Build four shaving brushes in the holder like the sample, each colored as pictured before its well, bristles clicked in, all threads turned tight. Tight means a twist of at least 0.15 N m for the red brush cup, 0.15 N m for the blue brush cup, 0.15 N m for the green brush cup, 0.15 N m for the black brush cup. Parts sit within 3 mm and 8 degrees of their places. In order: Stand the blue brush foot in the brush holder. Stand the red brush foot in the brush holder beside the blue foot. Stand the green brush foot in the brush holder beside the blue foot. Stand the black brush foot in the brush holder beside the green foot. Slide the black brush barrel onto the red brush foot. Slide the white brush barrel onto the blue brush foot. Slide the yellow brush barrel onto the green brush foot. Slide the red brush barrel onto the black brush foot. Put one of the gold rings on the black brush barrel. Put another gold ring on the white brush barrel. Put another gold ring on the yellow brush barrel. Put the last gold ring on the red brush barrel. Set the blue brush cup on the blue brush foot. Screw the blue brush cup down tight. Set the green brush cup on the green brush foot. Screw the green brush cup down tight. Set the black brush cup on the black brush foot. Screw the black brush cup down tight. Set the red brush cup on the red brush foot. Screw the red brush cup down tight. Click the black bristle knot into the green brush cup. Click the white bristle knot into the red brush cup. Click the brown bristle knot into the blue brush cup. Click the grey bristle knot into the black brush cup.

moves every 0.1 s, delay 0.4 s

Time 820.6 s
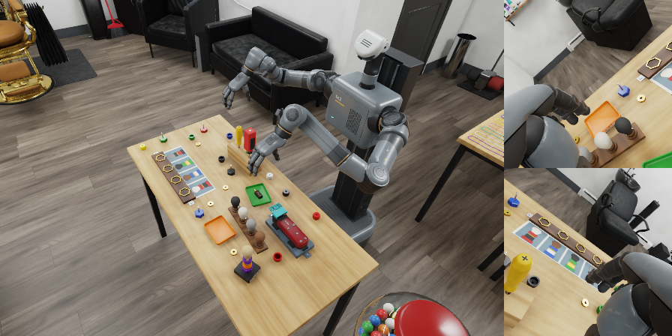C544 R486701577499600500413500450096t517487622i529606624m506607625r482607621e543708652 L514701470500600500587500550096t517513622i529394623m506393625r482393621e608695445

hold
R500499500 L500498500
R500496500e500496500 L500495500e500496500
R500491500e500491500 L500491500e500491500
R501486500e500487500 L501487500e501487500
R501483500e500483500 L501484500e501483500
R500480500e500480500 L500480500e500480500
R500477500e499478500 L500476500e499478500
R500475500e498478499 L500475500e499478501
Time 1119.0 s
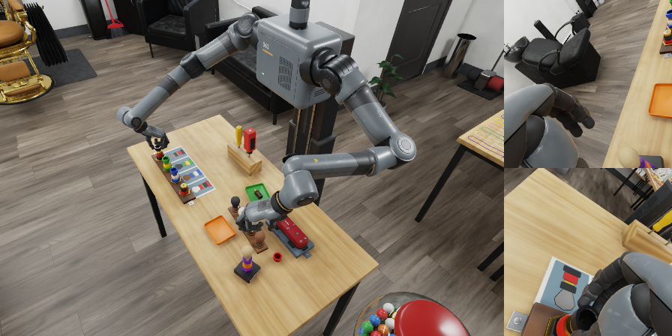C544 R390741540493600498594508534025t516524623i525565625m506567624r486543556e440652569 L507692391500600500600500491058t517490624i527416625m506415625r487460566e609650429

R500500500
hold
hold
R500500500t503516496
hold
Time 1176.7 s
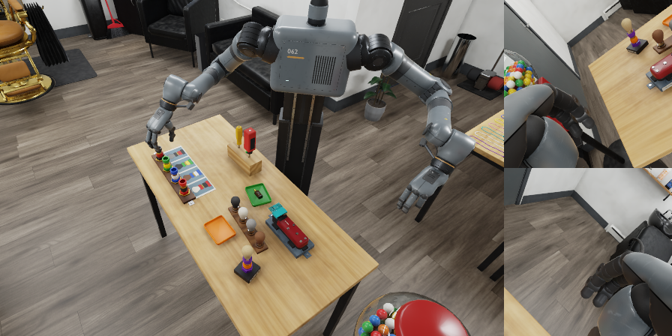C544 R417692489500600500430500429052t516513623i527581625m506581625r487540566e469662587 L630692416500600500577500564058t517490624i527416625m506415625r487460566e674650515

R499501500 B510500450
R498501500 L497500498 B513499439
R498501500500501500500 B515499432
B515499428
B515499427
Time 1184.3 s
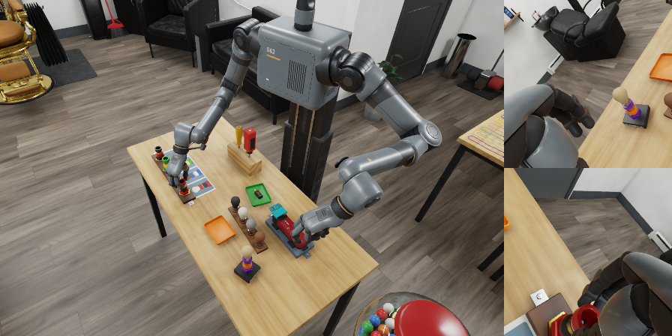C544 R428742484507599508450510414023t515526623i525565624m506566624r487540561e482682578 L545692383500600500599500516058t517490624i527416625m506415625r487460566e634650445

Rr500501499
hold
Rt506536485i498480493m500481492
R501499500500499500500t502513497i499493498m500493498
R501498500500498500500t500499500i500501500m500501500r500499501
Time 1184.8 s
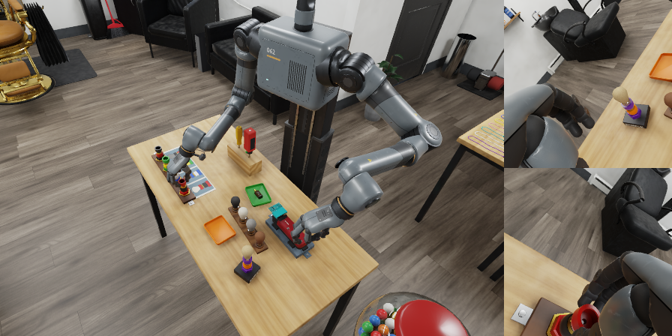C544 R428742484510599504411510455023t516526623i525565624m506566624r487541558e492686571 L545692383500600500599500516058t517490624i527416625m506415625r487460566e634650445

Rt500499500i500501500
Rt500499500i500501500m500502500
R500499500500499500500t500499500i500502500m500502500
R500499499500495500500t500495500i501505500m500505500r500500501
R501500499500477500500t501492500i501510500m500510500r500499505
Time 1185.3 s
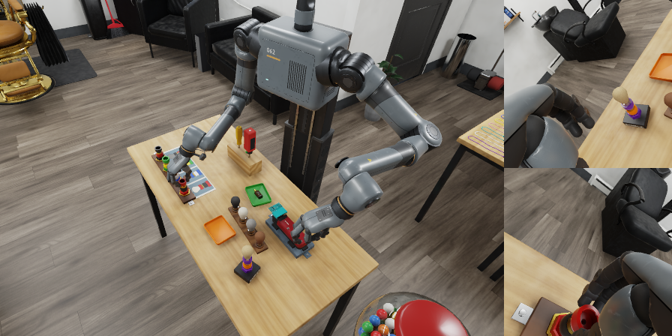C544 R428742484509599504412510454026t516524623i525566625m506567624r487542557e492686571 L545692383500600500599500516058t517490624i527416625m506415625r487460566e634650445

R501500499500458500500t501494500i501507500m500507500r500499506
R501500500500447500500t501498500m500502500r500499506
R501500500499444500500r500500504
R501500500499442500500
R501499500499443499500
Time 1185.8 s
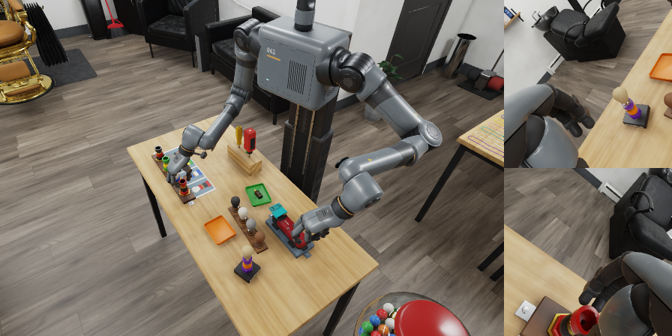C544 R428742484508599506420510441038t516519623i526573625m506574624r487541560e489685574 L546692383500600500599500516058t517490624i527416625m506415625r487460566e634650445

R501499501500443499500r500500501e449468485
R500499501500442500500
R501499501499442499500
R501498502499442499500
R501499501500442499500
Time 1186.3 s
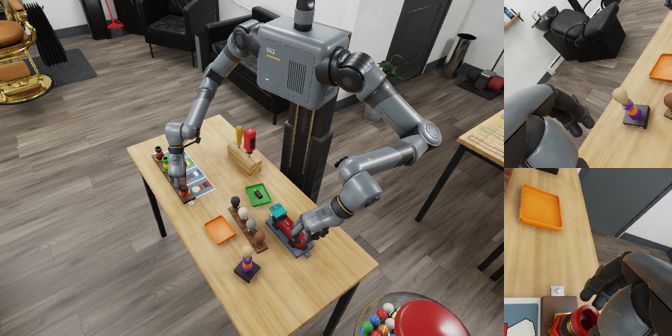C544 R429742484499599511499511401043t516517623i526576625m506576624r487540566e457669582 L545692383500600500599500516058t517490624i527416625m506415625r487460566e634650445

R500499501500442500500
R500499501500442500500
R500500502500442500500
R500499501500441500500
R499499501501441500500
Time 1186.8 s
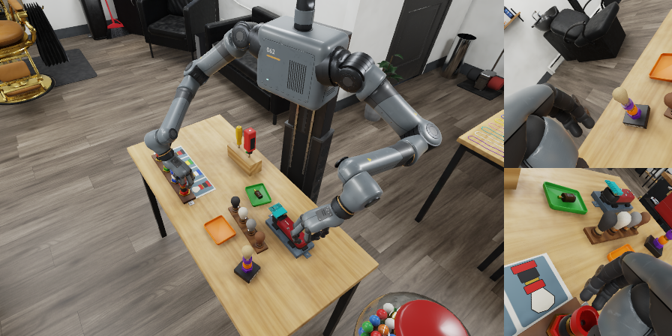C544 R429742485490599504592511461043t516517623i526576625m506576624r487540567e442661565 L545692383500600500599500516058t517490624i527416625m506415625r487460566e634650445

R498500501501442501500
R499500500500446501500
R500499500500466500500
hold
hold
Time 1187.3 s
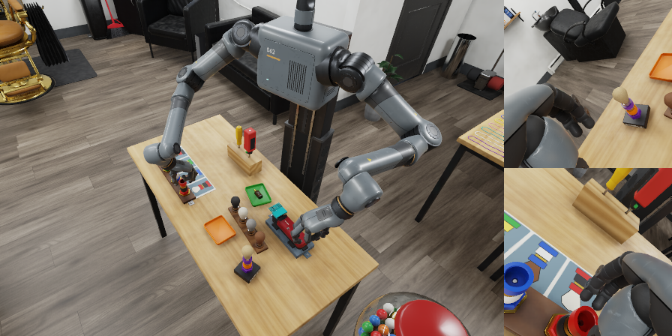C544 R429742485492599492577511563043t516517623i526576625m506576624r487540567e439657548 L545692383500600500599500516058t517490624i527416625m506415625r487460566e634650445

R500500500500500500500
hold
R500500500t500503500i500497500m500498500
R499500500500502500500t500505500i500495500m500496500
R498500499500503500500i500495500m500496500
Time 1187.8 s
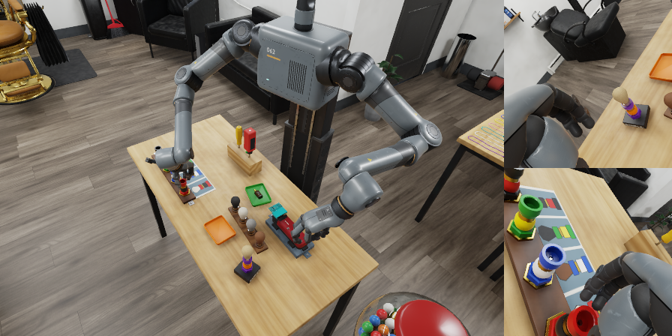C544 R428742485497599490536511593043t516517623i526576625m506576624r487540567e438656544 L545692383500600500599500516058t517490624i527416625m506415625r487460566e634650445

Rt500504500i500495500m500496500
R499500500500501500500t500504500i500495500m500496500
R500500500500501500500t500504500i500495500m500496500
Rt500504500i500495500m500496500
R501500501500501500500t500499500i500499500m500496500
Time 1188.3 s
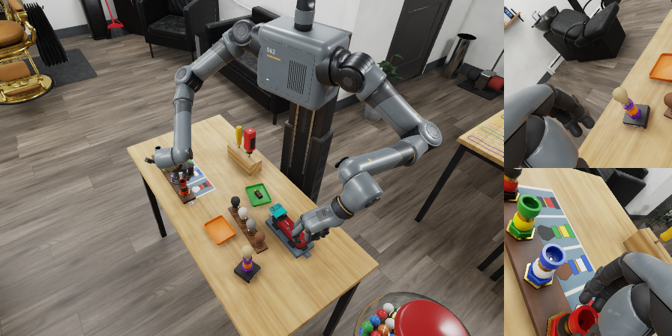C544 R428742485497599490538511592035t516521623i526572625m506573624r487540567e438656544 L545692383500600500599500516058t517490624i527416625m506415625r487460566e634650445

Rt501509498i500495499m500497499
Rt503529490i499486495m500488495r500500498
R500500500500504500500t506546479i498477491m500481491r500500497
R500501500500523500500t507549474i498474489m500477488
R501502499500542500500i498473489m500476488r500500497
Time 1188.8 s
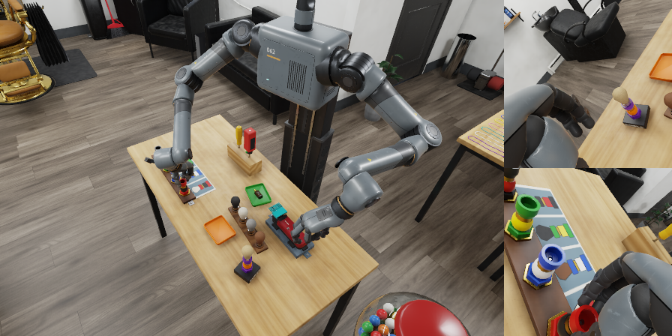C544 R428742485496599490540511591028t516522624i525567625m506567625r487540567e438656544 L545692383500600500599500516058t517490624i527416625m506415625r487460566e634650445

R502502499500553500500r500500497
R502502499501557500500t510547475r500500497
R501502499501558500500r500500497e503505527
R501502499500559500500
R501502498499558500500t510548474r500501497
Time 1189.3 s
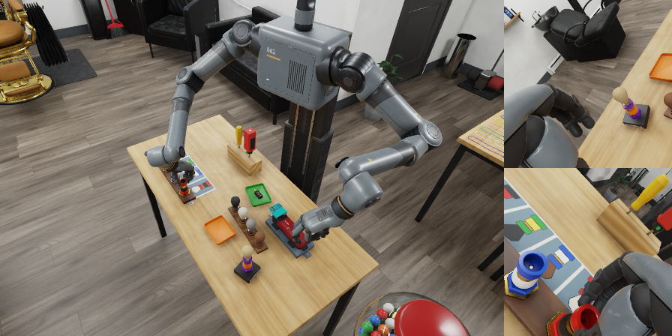C544 R428742485492599492574511566023t514527623i525566624m506567624r487540563e439657546 L545692383500600500599500516058t517490624i527416625m506415625r487460566e634650445

R500502498499558499500
R500502499500559499500
R499502499500558500500r500501499
R499502499500558500500
R499502499500558500500
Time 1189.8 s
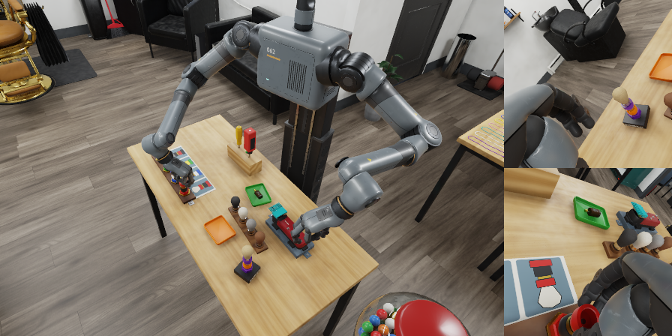C544 R429742484489599503597511476023t515527623i525566624m506567624r487540559e441661561 L545692383500600500599500516058t517490624i527416625m506415625r487460566e634650445

R500502499500558500500r500501499e544527522
R500502499500557500500
R499502500500558501500
R499502500501559501500
R499502501501558500500
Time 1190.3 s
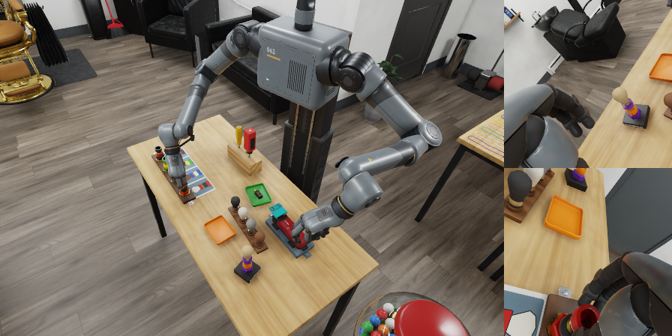C544 R428742484499599510513510401023t515527623i525566624m506567624r487542557e452665581 L545692383500600500599500516058t517490624i527416625m506415625r487460566e634650445

R499502501501555500500
R500501501501535501500
hold
R500501501501502500500
hold
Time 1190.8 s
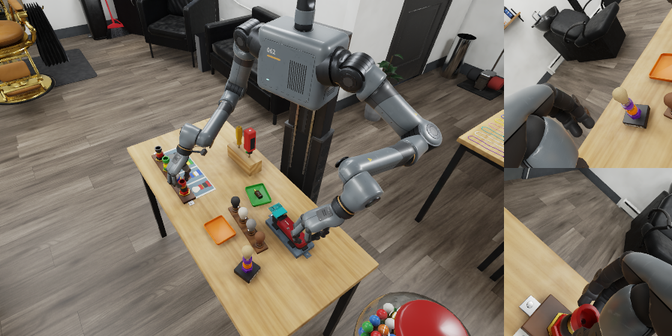C544 R428742484510599505419511442023t515527623i525566624m506567624r486543556e484683577 L546692383500600500599500516058t517490624i527416625m506415625r487460566e634650445

hold
R501500500501499500500t508538483i498479492m500481492
R501499500501498500500t503514497i499493498m500493498
Rt500499500i500501500m500501500
R501499500500499500500t499499500i500501500
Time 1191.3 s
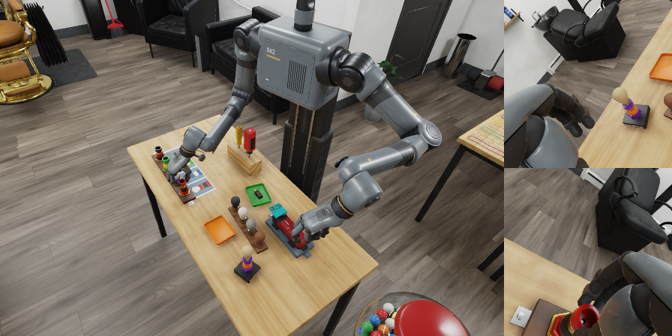C544 R428742484510599503409510461023t515527623i525566624m506567624r486543556e492686570 L545692383500600500599500516058t517490624i527416625m506415625r487460566e634650445

R501499500500499500500t499499499i500502500m500502500
R500499500500495500500t499499499i500502500m500502500
R500500499500477500500t500495500i500505500m500505500r500499502
R501500499500458500500t501491500i501508500m500509500r500499505
R501500500499447500500t501494501i501506500m500507500r500498506
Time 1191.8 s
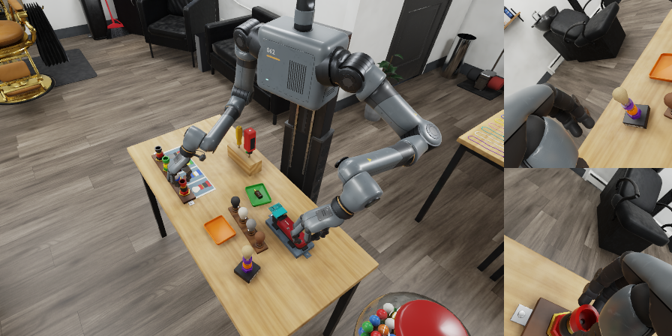C544 R428742484509599504409510459028t516523623i525568625m506568624r486543556e492686570 L545692383500600500599500516058t517490624i527416625m506415625r487460566e634650445

R501500500499443499500t501498500m500503500r500498506
R500499500499443499500m500499500r500499505
R500499500499442500500r500500504
R500499501499443500500e447465487
R500499501500442500500
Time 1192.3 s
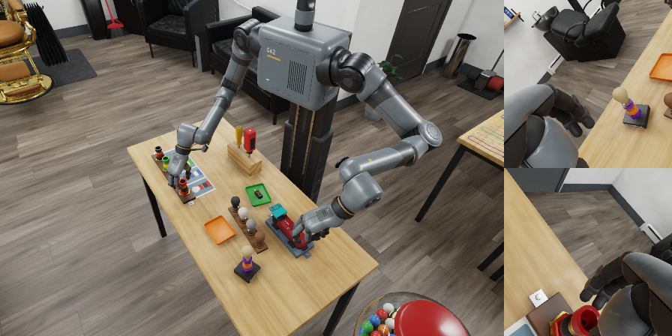C544 R429742484505599509452510413044t516516623i526576625m506577624r487541562e478681580 L545692383500600500599500516058t517490624i527416625m506415625r487460566e634650445

R501499501500443499500
R500498501499442499500
R500499501499442499500
R500499501500442500500
R500499501500442500500
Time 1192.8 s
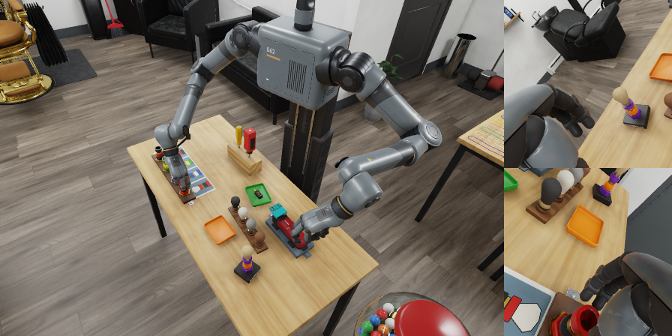C544 R429743484493599509554511417042t516517623i526576625m506576624r487540566e449663578 L545692383500600500599500516058t517490624i527416625m506415625r487460566e634650445

R500499501500442500500
R499499501500442500500
R498499501500442500500
R498499500500442501500
R498499500500446501500
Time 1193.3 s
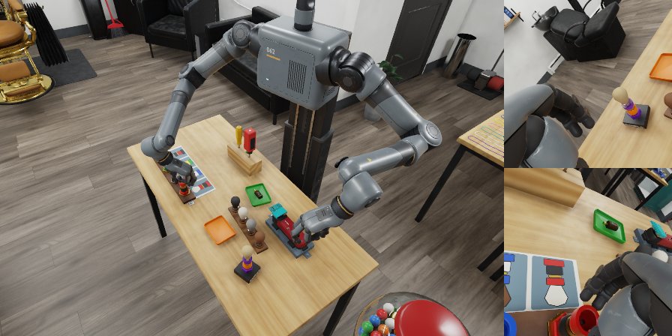C544 R429742485489599499599511497042t516517623i526576625m506576624r487540566e439659558 L545692383500600500599500516058t517490624i527416625m506415625r487460566e634650445

R499500500501466500500
R500500500501487500500
hold
hold
R500500500500502500500t500502501i500497500m500498501
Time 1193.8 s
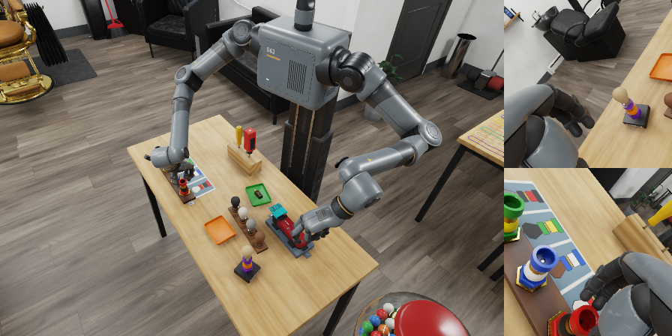C544 R428742485495599490552511585042t516517623i526576625m506576624r487540566e438656545 L545692383500600500599500516058t517490624i527416625m506415625r487460566e634650445

R500500500500503500500t500504501i500495500m500496501
Rt500504500m500495500
Rt500505500i500495500m500494500
R500500500500501500500t500505500i500495500m500494500
Ri500495500m500495500
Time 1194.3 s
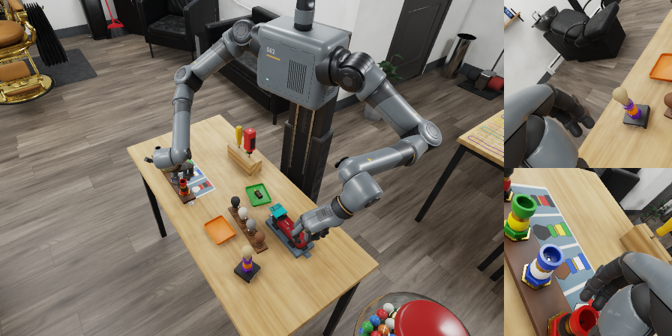C544 R428742485496599490543511590040t516518624i526575625m506575625r487540566e438656544 L545692383500600500599500516058t517490624i527416625m506415625r487460566e634650445

Rt500499500i500495500
Ri500497500m500499499
R500500500500501500500t502521494i499491497m500490496r500500499
R500500500500505500500t505541484i499483494m500482492r500500497
R501501500500522500500t505544481i498481493m500480491
R501502500500542500500t504536485i499483494m500482492r500500497
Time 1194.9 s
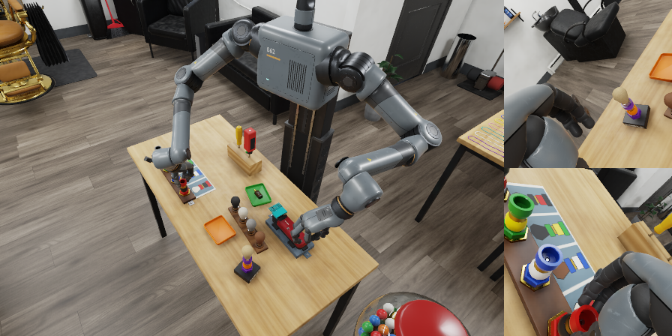C544 R428742485496599490545511589028t516523624i525567625m506568625r487540566e438656544 L545692383500600500599500516058t517490624i527416625m506415625r487460566e634650445

R502502500500554500500t505538484i499482493m500480491r500500497
R501502499500557500500t507542481i498480492m500478490
R501502499501558500500t508546477i498477491m500475488r500500497e503505529
R501502498500558499500t509548474i498477490m500474487
R500502498500559500500r500501497
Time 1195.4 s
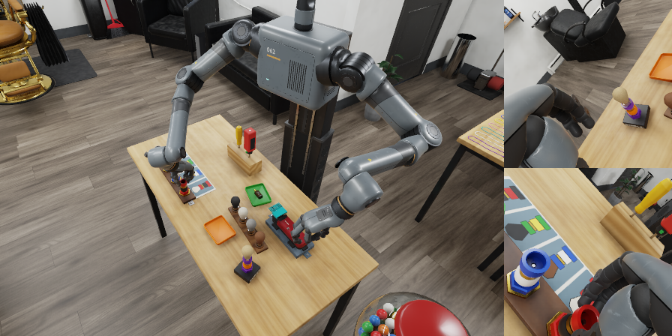C544 R428742485493599492571511570024t515526623i525565624m506567624r487540563e439657546 L545692383500600500599500516058t517490624i527416625m506415625r487460566e634650445

R500502499500559500500
R500502499500558500500
R499503499500558500500r500501498
R499502499500558500500
R500502499500558500500
